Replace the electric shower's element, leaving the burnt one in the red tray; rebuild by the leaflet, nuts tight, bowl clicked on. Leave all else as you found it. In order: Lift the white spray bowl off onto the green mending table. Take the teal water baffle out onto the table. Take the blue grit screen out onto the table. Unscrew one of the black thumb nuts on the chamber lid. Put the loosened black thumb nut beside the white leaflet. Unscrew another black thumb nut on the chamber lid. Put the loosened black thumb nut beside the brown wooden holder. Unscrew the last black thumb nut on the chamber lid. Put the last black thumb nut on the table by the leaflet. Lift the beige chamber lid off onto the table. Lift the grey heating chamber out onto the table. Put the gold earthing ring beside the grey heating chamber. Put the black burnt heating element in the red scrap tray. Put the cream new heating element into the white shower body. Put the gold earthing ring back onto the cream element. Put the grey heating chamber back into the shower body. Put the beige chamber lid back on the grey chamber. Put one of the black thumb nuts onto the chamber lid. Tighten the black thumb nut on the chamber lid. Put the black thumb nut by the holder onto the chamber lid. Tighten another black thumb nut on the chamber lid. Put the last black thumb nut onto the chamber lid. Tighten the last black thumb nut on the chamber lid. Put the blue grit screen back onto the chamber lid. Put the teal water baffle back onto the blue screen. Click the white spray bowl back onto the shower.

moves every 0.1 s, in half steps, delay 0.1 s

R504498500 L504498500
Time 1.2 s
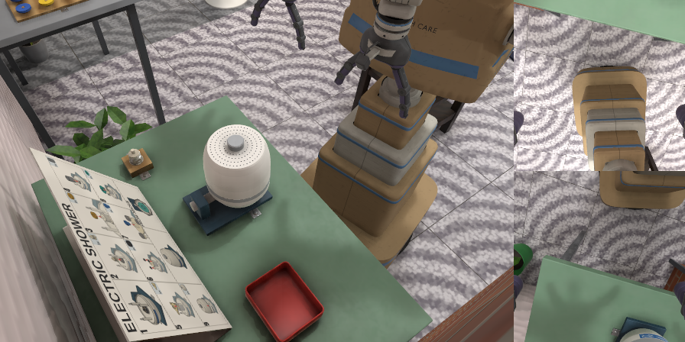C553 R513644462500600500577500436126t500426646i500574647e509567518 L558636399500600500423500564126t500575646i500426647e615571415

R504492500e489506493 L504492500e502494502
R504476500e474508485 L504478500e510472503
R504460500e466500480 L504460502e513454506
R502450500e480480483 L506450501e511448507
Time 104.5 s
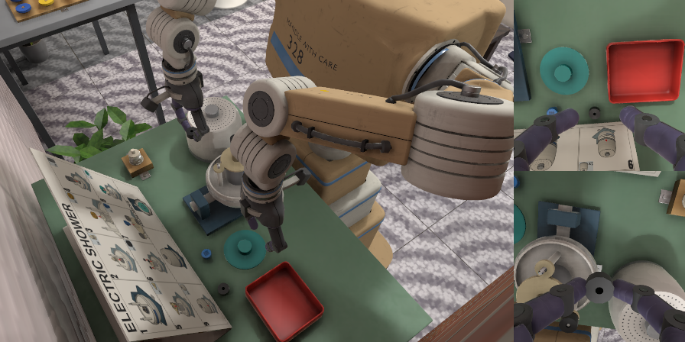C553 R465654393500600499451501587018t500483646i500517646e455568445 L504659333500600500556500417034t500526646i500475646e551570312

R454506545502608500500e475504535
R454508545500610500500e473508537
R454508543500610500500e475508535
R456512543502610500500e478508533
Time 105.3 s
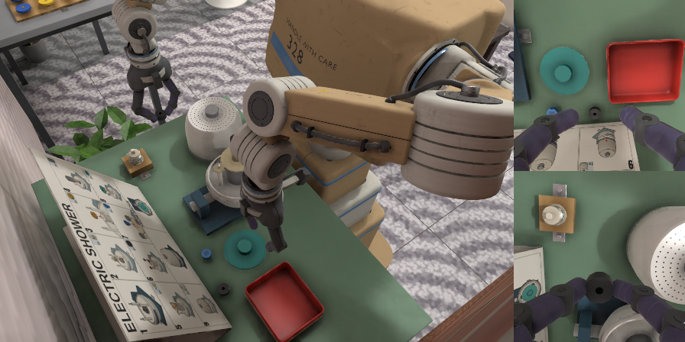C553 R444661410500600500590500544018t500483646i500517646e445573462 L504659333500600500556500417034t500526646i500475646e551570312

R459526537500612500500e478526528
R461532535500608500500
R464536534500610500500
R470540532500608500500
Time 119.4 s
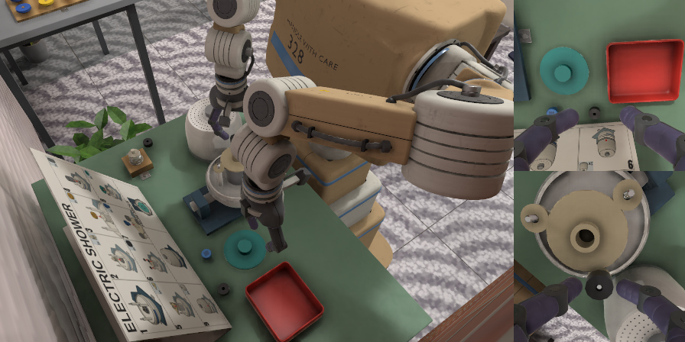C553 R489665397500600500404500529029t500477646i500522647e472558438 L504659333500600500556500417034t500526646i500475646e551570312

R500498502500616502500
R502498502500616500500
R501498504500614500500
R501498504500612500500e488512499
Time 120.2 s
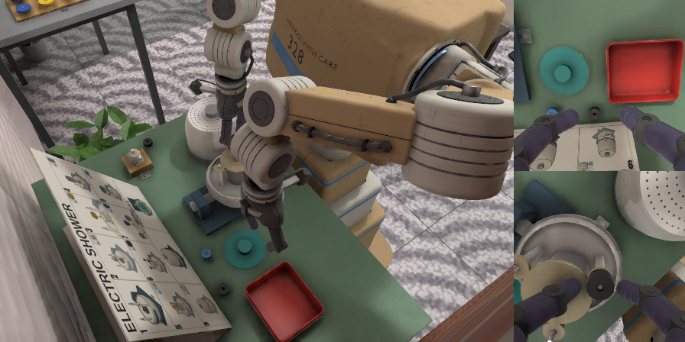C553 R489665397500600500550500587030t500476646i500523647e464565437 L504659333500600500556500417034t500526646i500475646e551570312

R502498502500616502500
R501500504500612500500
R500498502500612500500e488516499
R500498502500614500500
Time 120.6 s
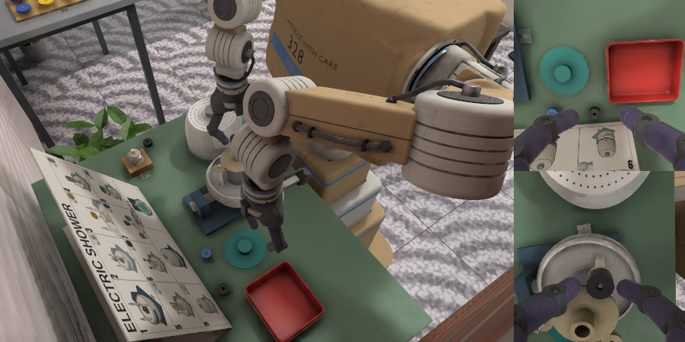C553 R489665397500600500598500520030t500476646i500523647e462569437 L504659333500600500556500417034t500526646i500475646e551570312

R502498502500614500500
R502500502498616500500e488516499
R502502502498614500500
R501504504500606500500
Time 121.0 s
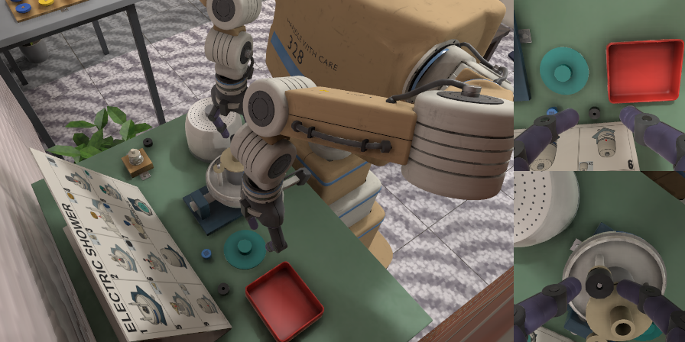C553 R489666396500600500585500448030t500476646i500523647e460571436 L504659333500600500556500417034t500526646i500475646e551570312

R500502502500568500500
R500500502
R501498504500504500500
R501498504
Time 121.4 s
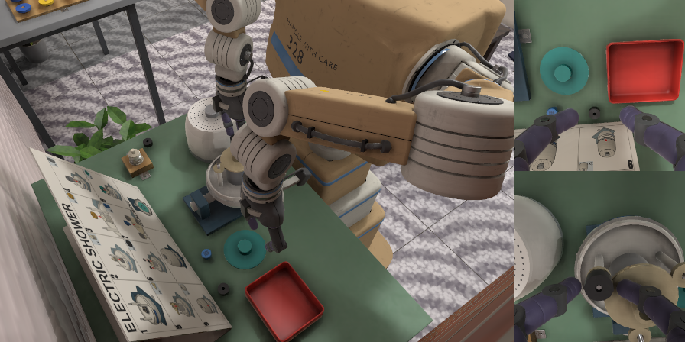C553 R489666397500600500549500413030t500476646i500523647e459574436 L504659333500600500556500417034t500526646i500475646e551570312

Rt500505500i500495500
hold
Rt500505500i500494500
Rt500505500i500494500
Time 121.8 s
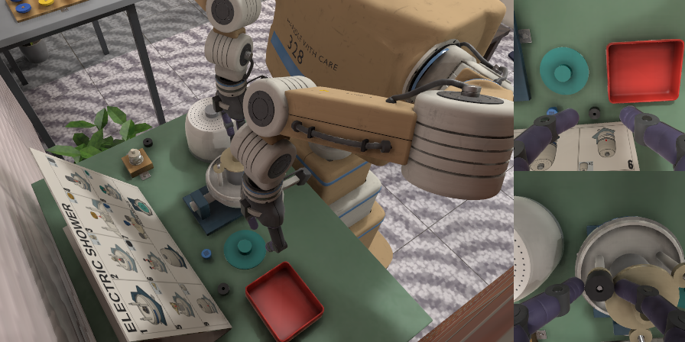C553 R489666397500600500549500413022t500481646i500519647e459574436 L504659333500600500556500417034t500526646i500475646e551570312

Rt500502499i500495498
Rt500507497i500489495
Rt500512495i500482492
Rt500513495i500481492
Ri500481492
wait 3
R502496502500492500500
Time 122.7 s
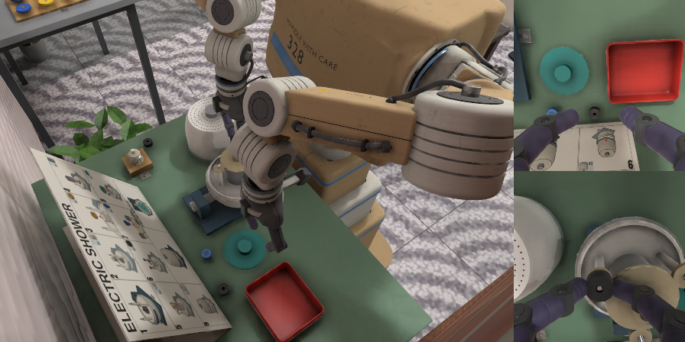C553 R489667397500600500549500413018t500483646i500517646e459574436 L504659333500600500556500417034t500526646i500475646e551570312

R502496502500452500500
R502496502500410500500e508484503
R501496504500392500500
R501496504500386500500
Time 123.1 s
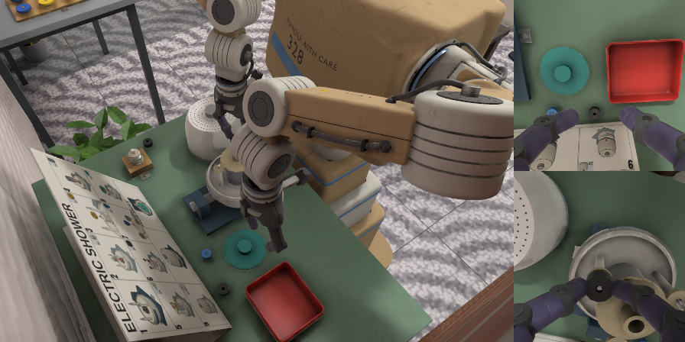C553 R489666397500600500587500451018t500483646i500517646e460572436 L504659333500600500556500417034t500526646i500475646e551570312

R500496504500386500500e510484503
R500496504500386500500
R500496504500386500500
R500496504500386500500e512484501
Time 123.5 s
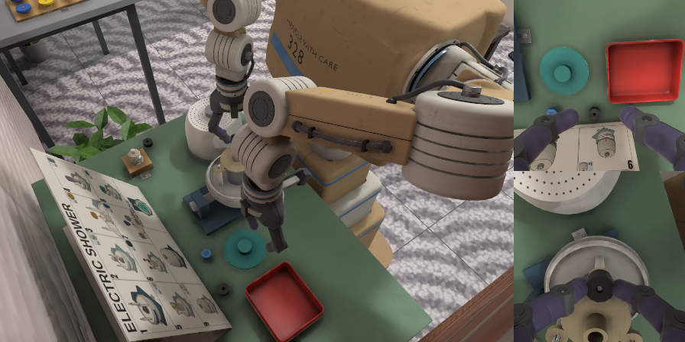C553 R489666397500600500595500532018t500483646i500517646e463568436 L504659333500600500556500417034t500526646i500475646e551570312

R500496504500384500500
R500496504500386500500
R498496504500388500500e514484504
R498496504498384500500
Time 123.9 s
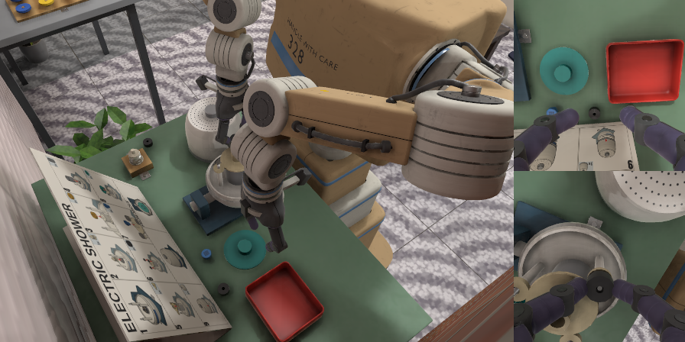C553 R489666397500600501547499588018t500483646i500517646e465566436 L504659333500600500556500417034t500526646i500475646e551570312

R498496502498386500500
R498496502500388502500
R498496502500384502500e520482499
R498496502500384500500
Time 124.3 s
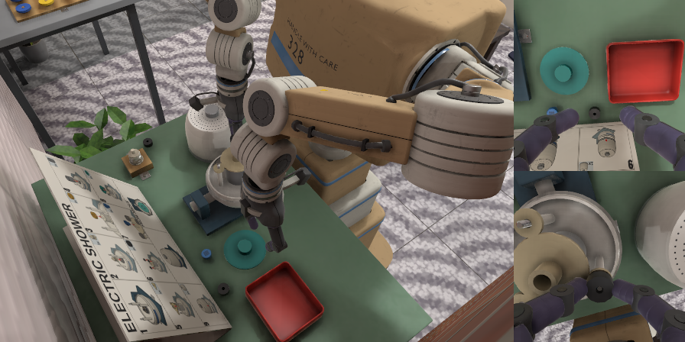C553 R489666397500600500465499594018t500483646i500517646e468563437 L504659333500600500556500417034t500526646i500475646e551570312

R498496502498386500500
R498496502498388500500
R498496500500388500500e520486501
R498496500500384500500
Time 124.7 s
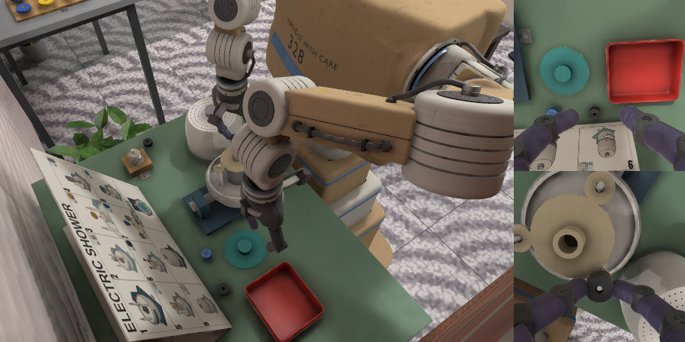C553 R489666397500600500407500535018t500483646i500517646e471560437 L504659333500600500556500417034t500526646i500475646e551570312

R500496500498386500500
R500496500498386500500
R500496500500386500500e523488497
R500496500500392500500
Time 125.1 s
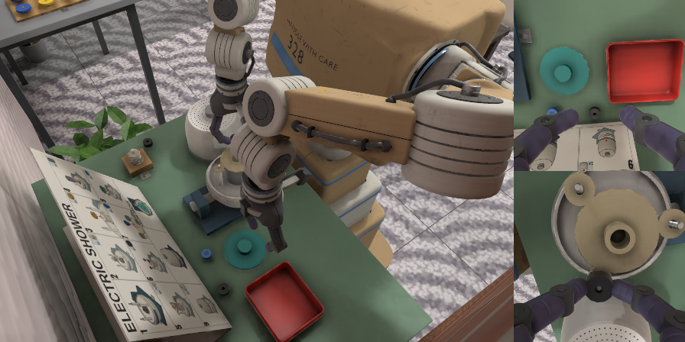C553 R489666397500600500412500453018t500482646i500517646e475557437 L504659333500600500556500417034t500526646i500475646e551570312

R500496500498434500500
R500496500498476500500
hold
hold
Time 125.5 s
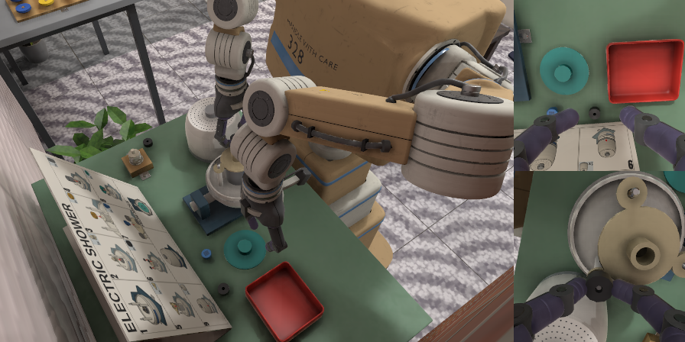C553 R489666397500600500437500422019t500481646i500517647e478555437 L504659333500600500556500417034t500526646i500475646e551570312

Rt500510496i500486495
Rt500503499i500495499
Rt500499500i500501500
Rt500497500i500503500
Rt500496500i500505500
hold
R501498504
hold
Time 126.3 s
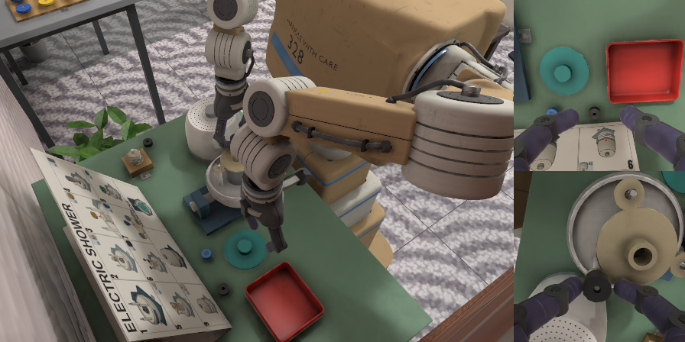C553 R489666396500600500437500422027t500477646i500521647e478555437 L504659333500600500556500417034t500526646i500475646e551570312

Ri500501500
Ri500501500
R502498502500508500500
R502494502500546500500
R502490502500590500500
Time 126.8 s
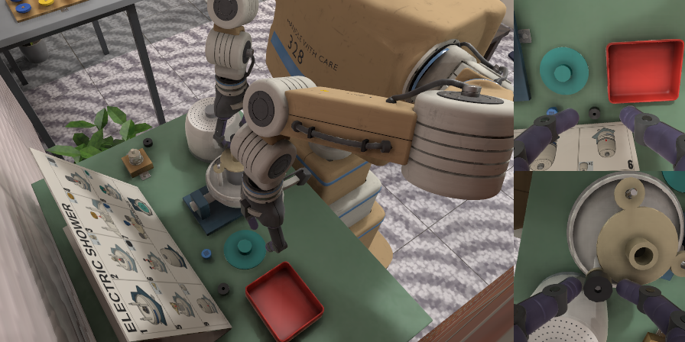C553 R489666397500600500432500426029t500477646i500523647e477556437 L504659333500600500556500417034t500526646i500475646e551570312

R500492504500610500500
R500496504500614500500e484510500
R500498502500614500500
R502498502500614500500
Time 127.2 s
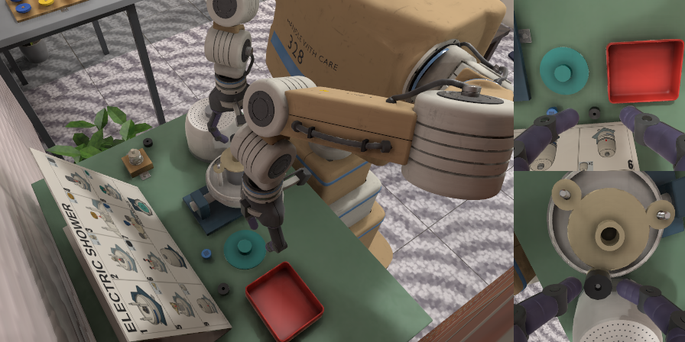C553 R489665397500600500400500498029t500477646i500523647e474557438 L504659333500600500556500417034t500526646i500475646e551570312

R502498502500614500500
R502498502500614502500
R502498502500616502500e488512497
R502498502500616500500
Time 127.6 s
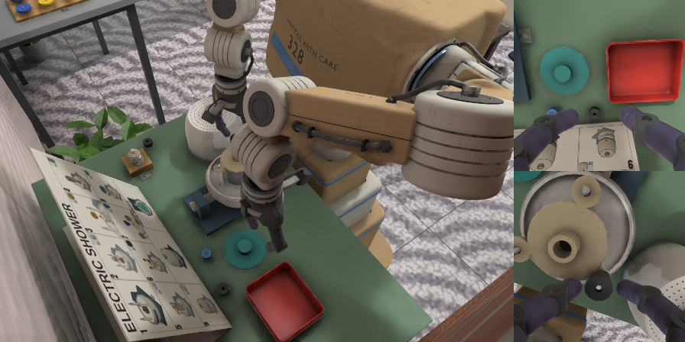C553 R489665397500600500432500574029t500477646i500523647e470560438 L504659333500600500556500417034t500526646i500475646e551570312

R501498504500614500500
R500498504500612500500
R500498502500614500500e488514499
R502500502500616500500
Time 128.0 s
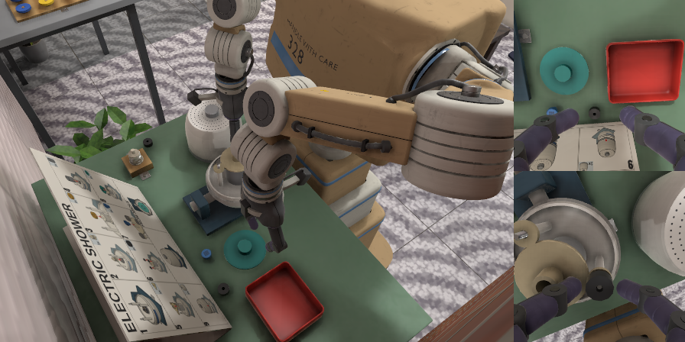C553 R489665397500600500510500600029t500477646i500523647e466564438 L504659333500600500556500417034t500526646i500475646e551570312

R502498502500616502500
R502498502500616500500
R502498502500614500500e488514499
R501498504500614500500
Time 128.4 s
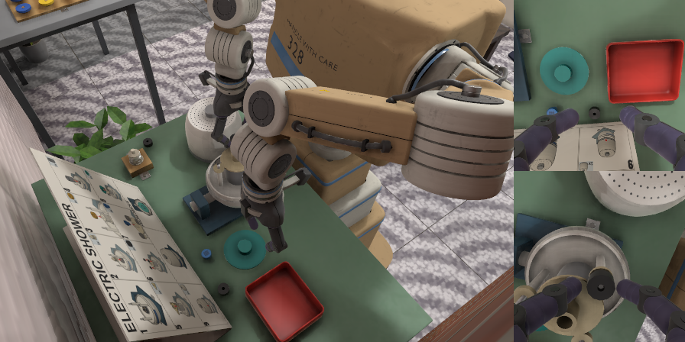C553 R489665397500600500581500558029t500477646i500523647e463567437 L504659333500600500556500417034t500526646i500475646e551570312

R501498504500616500500
R500498504500614500500
R500498502500612500500e490514497
R502500502500612500500
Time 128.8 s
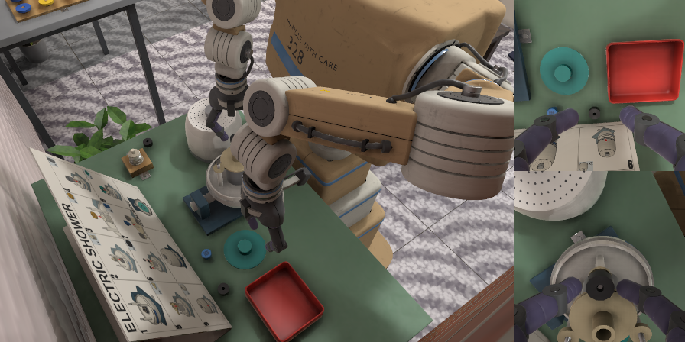C553 R489665397500600500598500478029t500477646i500523647e461570437 L504659333500600500556500417034t500526646i500475646e551570312

R502502502500616500500
R500504502500608500500
R500502502500568500500
R502500502500524500500
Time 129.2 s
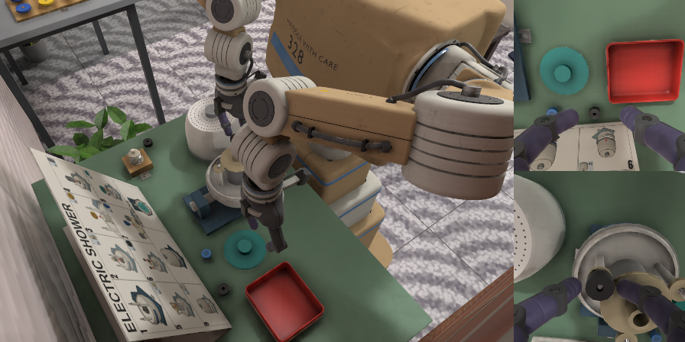C553 R489666397500600500558500419029t500477646i500523647e459574436 L504659333500600500556500417034t500526646i500475646e551570312

hold
hold
Rt500505500i500495500
hold
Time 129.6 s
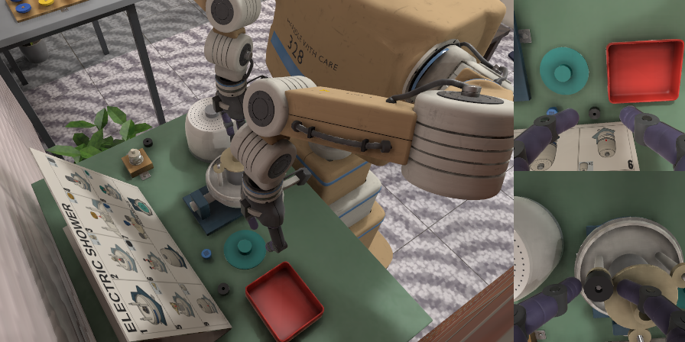C553 R489666397500600500549500413028t500478646i500522647e459574436 L504659333500600500556500417034t500526646i500475646e551570312

Rt500505500i500495500
Rt500500499i500495500
Rt500504498i500495498
Rt500509497i500488495
Rt500514495i500482492
Rt500514495i500481492
